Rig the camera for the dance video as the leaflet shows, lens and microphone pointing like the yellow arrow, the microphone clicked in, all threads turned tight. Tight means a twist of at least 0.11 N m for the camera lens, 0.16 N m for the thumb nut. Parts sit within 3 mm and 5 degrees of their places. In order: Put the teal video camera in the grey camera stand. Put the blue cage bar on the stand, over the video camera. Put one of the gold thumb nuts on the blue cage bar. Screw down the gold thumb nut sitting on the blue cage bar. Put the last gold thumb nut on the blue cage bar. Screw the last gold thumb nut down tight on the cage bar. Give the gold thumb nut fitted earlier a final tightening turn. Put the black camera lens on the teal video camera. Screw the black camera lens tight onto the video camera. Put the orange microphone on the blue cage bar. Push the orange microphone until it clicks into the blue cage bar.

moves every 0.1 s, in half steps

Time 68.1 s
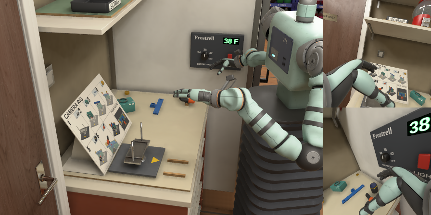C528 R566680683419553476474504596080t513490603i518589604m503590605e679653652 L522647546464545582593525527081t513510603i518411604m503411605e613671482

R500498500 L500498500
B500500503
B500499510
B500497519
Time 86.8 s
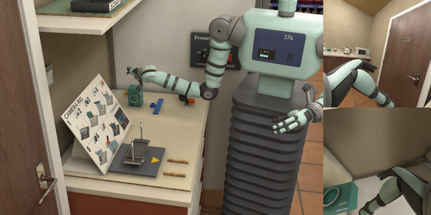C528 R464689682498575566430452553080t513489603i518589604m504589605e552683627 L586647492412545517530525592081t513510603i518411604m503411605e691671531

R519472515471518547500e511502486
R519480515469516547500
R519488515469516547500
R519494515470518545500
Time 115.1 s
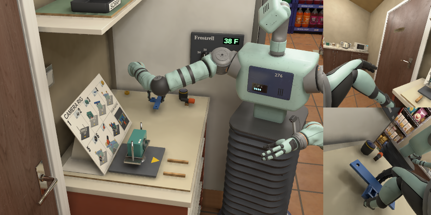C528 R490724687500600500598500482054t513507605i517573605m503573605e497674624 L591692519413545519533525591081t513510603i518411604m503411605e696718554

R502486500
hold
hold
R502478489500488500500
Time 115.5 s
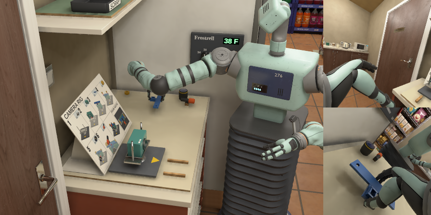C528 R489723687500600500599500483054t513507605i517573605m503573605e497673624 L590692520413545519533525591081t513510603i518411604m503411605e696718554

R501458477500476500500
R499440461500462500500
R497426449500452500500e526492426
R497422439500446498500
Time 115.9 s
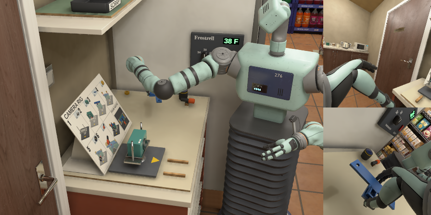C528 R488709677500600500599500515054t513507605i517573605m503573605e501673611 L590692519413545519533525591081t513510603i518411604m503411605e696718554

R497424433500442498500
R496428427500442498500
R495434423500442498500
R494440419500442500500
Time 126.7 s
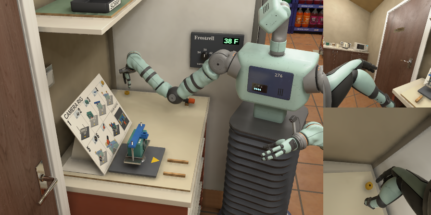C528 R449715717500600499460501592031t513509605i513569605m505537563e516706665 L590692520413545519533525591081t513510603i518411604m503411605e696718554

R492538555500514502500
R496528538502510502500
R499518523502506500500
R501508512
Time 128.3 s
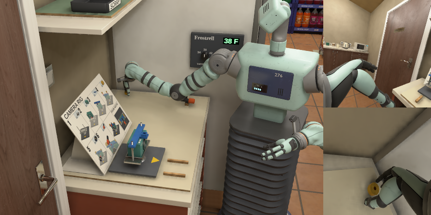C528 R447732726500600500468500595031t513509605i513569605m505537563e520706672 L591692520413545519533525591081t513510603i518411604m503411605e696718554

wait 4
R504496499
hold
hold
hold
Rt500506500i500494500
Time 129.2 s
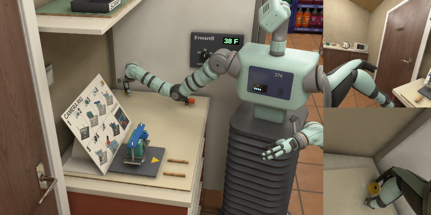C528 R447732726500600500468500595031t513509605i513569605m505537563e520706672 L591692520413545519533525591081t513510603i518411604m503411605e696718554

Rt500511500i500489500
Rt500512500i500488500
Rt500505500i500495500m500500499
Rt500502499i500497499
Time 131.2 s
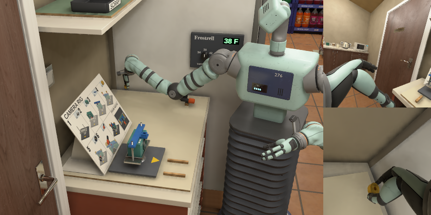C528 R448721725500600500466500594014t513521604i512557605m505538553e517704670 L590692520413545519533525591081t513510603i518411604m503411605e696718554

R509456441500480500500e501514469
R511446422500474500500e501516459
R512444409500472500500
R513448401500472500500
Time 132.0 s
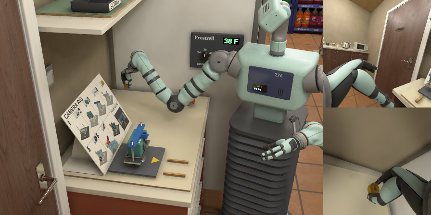C528 R452702685499600501432499574014t513521604i512557605m505538553e515708643 L590692519413545519533525591081t513510603i518411604m503411605e696718554

R516466390500474500500
R516472390500474498500
R516474388498476498500
R515476386498476500500
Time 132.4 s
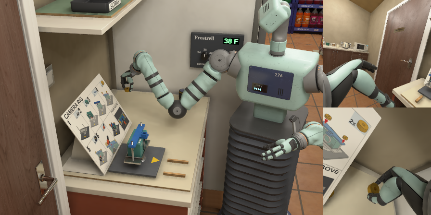C528 R455696660499600501420499559014t513521604i512557605m505538553e517707627 L590692520413545519533525591081t513510603i518411604m503411605e696718554

R515478386500476500500e518492434
R513480386500476498500e519492440
R514482388498476498500
R516484388498474498500
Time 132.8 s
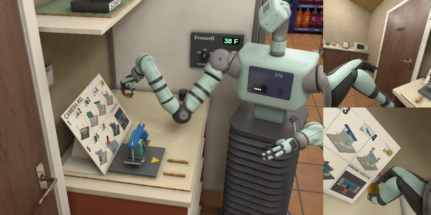C528 R458692635499600501410499544014t513521604i512557605m505538553e522706613 L591692519413545519533525591081t513510603i518411604m503411605e696718554

R515486386498474500500
R516488388500476500500
R516488388500476498500e526490459
R514488388498476498500
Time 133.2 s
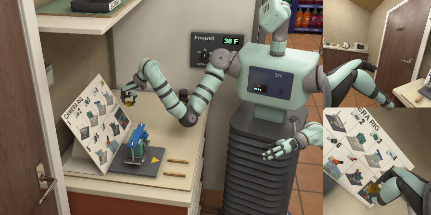C528 R461690610500600501403500526014t513521604i512557605m505538553e528703602 L591692519413545519533525591081t513510603i518411604m503411605e696718554

R514492390498474500500
R514492388498474500500
R514492388498474500500
R516494388498472500500e510486479
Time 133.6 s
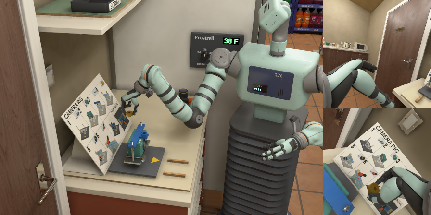C528 R463689585500600501400500507014t513521604i512557605m505538553e533700595 L591692519413545519533525591081t513510603i518411604m503411605e696718554

R516494388498470500500
R512496391498468500500
R512496397498468500500
R511498405498470498500
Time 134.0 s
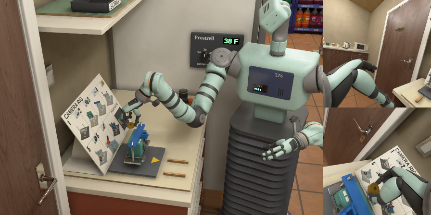C528 R466688560499600501401500483014t513521604i512557605m505538553e534696591 L591692519413545519533525591081t513510603i518411604m503411605e696718554

R511502422498474498500t499512497
R507506441498478500500
R503514469498486500500
R501520494e493514516
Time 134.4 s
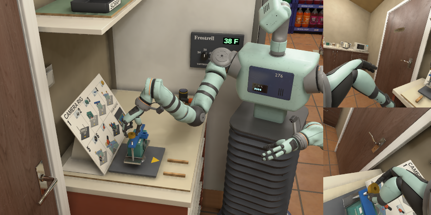C528 R468690546500600501405500468014t512521604i512557605m505538553e533694589 L591692519413545519533525591081t513510603i518411604m503411605e696718554

R500514502
hold
hold
hold
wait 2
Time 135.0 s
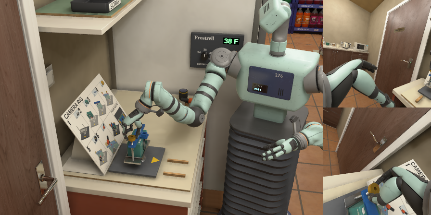C528 R468692546500600500405500468014t512521604i512557605m505538553e533696591 L591692519413545519533525591081t513510603i518411604m503411605e696718554

R499496504
hold
R501498504
hold
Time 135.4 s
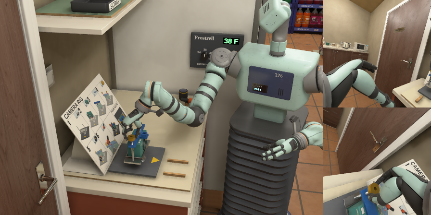C528 R468693546500600500405500468014t512521604i512557605m505538553e532696591 L591692519413545519533525591081t513510603i518411604m503411605e696718554

hold
hold
R501500504
R501504506
R503506505t501512498i502486496
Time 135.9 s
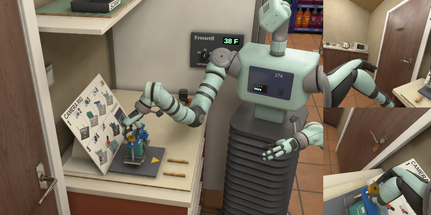C528 R468694547500600500405500468014t512521604i512557605m505538553e533696591 L591692519413545519533525591081t513510603i518411604m503411605e696718554

R503508505
R501508504
R500508502
R502508502
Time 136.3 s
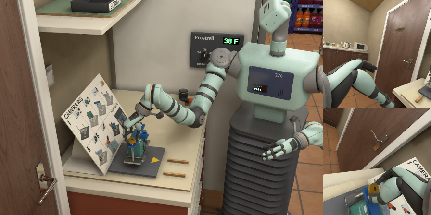C528 R468696547500600500405500468014t512521604i512557605m505538553e533698593 L591692519413545519533525591081t513510603i518411604m503411605e696718554

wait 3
Rt501505499i501496499m500500501
R501500504t500497500i500503500m500500502
Rt499495500i501504500
Rt494496500i506503500m500500502
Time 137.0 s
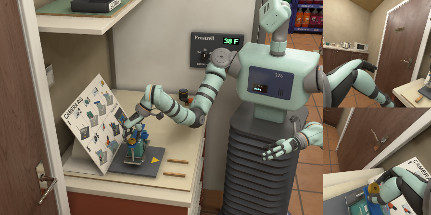C528 R468697547500600500405500468017t512519604i512560605m505538555e533699593 L591692519413545519533525591081t513510603i518411604m503411605e696718554

R500498502t488501500i511499500m500500502
Rt485506500i515494500
Rt488508500i511492500m500500502
Rt495509500i505492500
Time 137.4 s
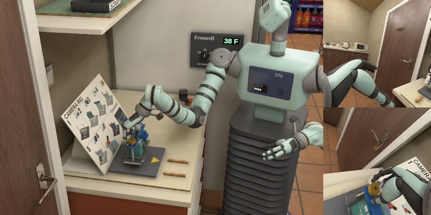C528 R468697547500600500405500468013t498521605i527556605m505538557e533699593 L591692519413545519533525591081t513510603i518411604m503411605e696718554

Rt503510500i498491499
Rt507510500i495491498m500500501
Rt508506500i495493498
Ri495494498
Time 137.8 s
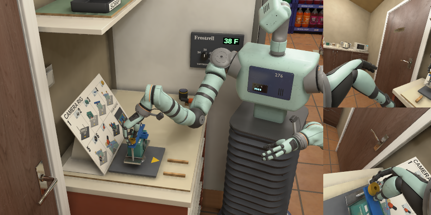C528 R468697547500600500405500468004t498528605i527551605m505538558e533699593 L591692519413545519533525591081t513510603i518411604m503411605e696718554

Rt508503500i494495498
Rt509503499i494495498
Rt509504499i493495498
Rt510504499i493495498m500500501
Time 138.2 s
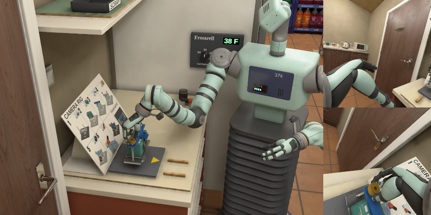C528 R468697547500600500405500468009t502524605i522554606m505538558e533699593 L591692519413545519533525591081t513510603i518411604m503411605e696718554

Rt510505499i493494498
Rt510506498i494494498
hold
Rt504499499i497501499
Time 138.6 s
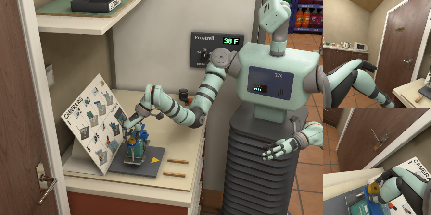C528 R468697547500600500405500468013t510521605i514557606m505538559e533699593 L591692519413545519533525591081t513510603i518411604m503411605e696718554

Rt502496500i498504500
Rt501495500i499505500
Rt498497500i503503500
Rt491500500i509500500
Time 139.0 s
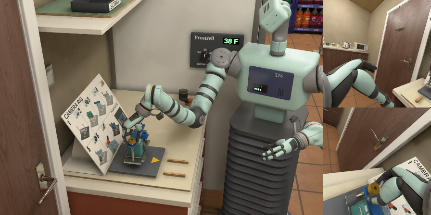C528 R468697547500600500405500468020t512517605i513561605m505538559e533699593 L591692519413545519533525591081t513510603i518411604m503411605e696718554

Rt486505500i514495500
Rt485507500i513493500
Rt492508500i508492500
Rt500509500i500492499
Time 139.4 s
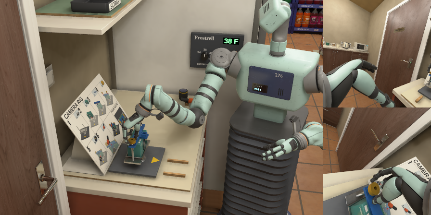C528 R468697547500600500405500468012t496522605i528555606m505538559e533699593 L591692519413545519533525591081t513510603i518411604m503411605e696718554

Rt506510500i495490498
Rt507510500i494491498
Rt507505500i495494498
Rt507504500i495495498
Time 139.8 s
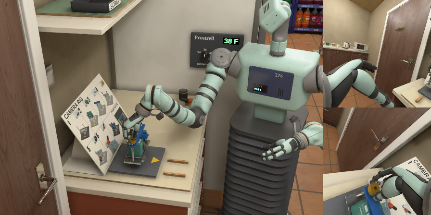C528 R468697547500600500405500468004t498527605i526551605m505538559e533699593 L591692519413545519533525591081t513510603i518411604m503411605e696718554

Rt509503499i495495498
Rt509503499i494495498
Rt510504499i493495498
Rt510505499i493495498
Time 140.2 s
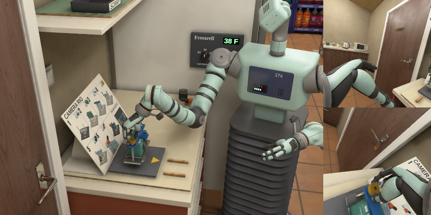C528 R468697547500600500405500468009t503524605i521554606m505538559e533699593 L591692519413545519533525591081t513510603i518411604m503411605e696718554

Rt510506498i493494497
Rt509507498
Rt508508498i497493498
Rt503497500i498502500
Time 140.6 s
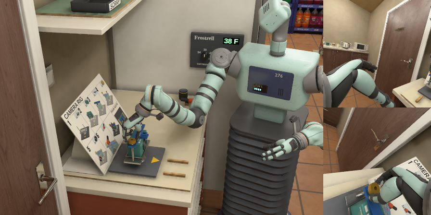C528 R468697547500600500405500468013t511521605i514557605m505538559e533699593 L591692519413545519533525591081t513510603i518411604m503411605e696718554

Rt502495500i499505500
Rt499495500i501505500
Rt493498500i506502500
Rt487503500i512497500
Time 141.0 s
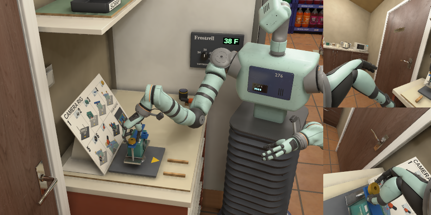C528 R468697547500600500405500468020t510517605i515561605m505538559e533699593 L591692519413545519533525591081t513510603i518411604m503411605e696718554

Rt485507500i514493500
Rt489508500i510492500
Rt497509499i503492499
Rt504510500i497491499
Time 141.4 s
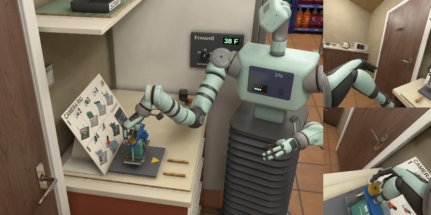C528 R468697547500600500405500468009t496524605i528554605m505538559e533699593 L591692519413545519533525591081t513510603i518411604m503411605e696718554

Rt507510500i494491498
Rt507505500i495494499
Rt507504500
Rt508503499i495495498
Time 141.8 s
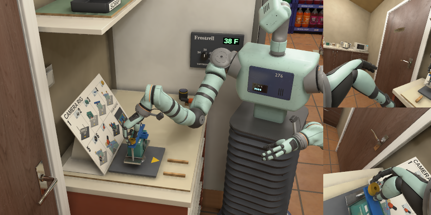C528 R468697547500600500405500468005t499527605i525552605m505538559e533699593 L591692519413545519533525591081t513510603i518411604m503411605e696718554

Rt509503499i494495498
Rt510503499i493496498
Rt510504499i493495498
Rt510505499i493494498
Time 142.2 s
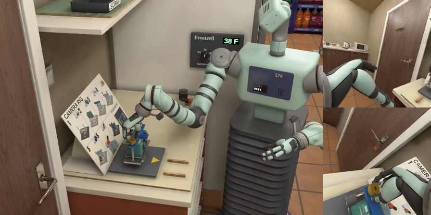C528 R468697547500600500405500468011t504523605i519555606m505538559e533699593 L591692519413545519533525591081t513510603i518411604m503411605e696718554

Rt510507498
Ri496493498
Rt504499500i497501500
Rt502496500i498504500
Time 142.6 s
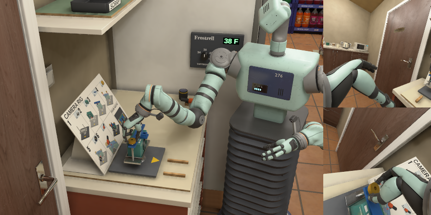C528 R468697547500600500405500468014t511520605i513557606m505538559e533699593 L591692519413545519533525591081t513510603i518411604m503411605e696718554

Rt501496500i500505500
Rt496497500i504503500
Rt490501500i511499500
Rt485505500i514495500
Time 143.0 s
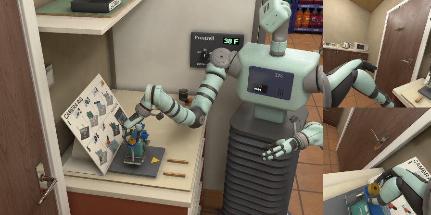C528 R468697547500600500405500468020t508517605i516561606m505538559e533699593 L591692519413545519533525591081t513510603i518411604m503411605e696718554

Rt486508499i513493499
Rt493509499i506492499
Rt501510500i499491499
Rt507510500i495490498
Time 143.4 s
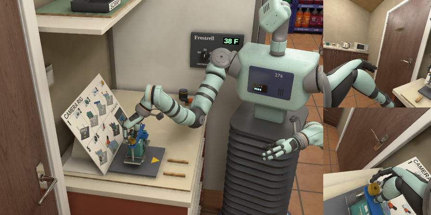C528 R468697547500600500405500468007t496526604i528552605m505538559e533699593 L591692519413545519533525591081t513510603i518411604m503411605e696718554

Rt509506500i495493498
Ri495494498
Rt508504500
Rt508503499i494495498
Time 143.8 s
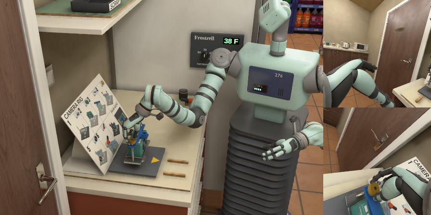C528 R468697547500600500405500468005t499527605i525552605m505538559e533699593 L591692519413545519533525591081t513510603i518411604m503411605e696718554

Rt509503499i493496498
Rt511504499i493496498
Rt511505499i493495498
Rt511506498i494494498
